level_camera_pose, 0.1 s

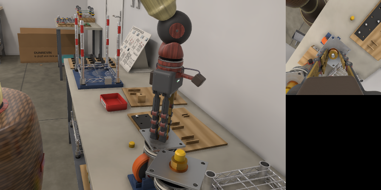R 81 358 636, 0 100 0, 48 0 88, 42. Base. Camera 542, 3 38 93, 100 -7 0
R520589409500600500548500588042 B500500500

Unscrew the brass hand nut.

R520589409500600500585500553042
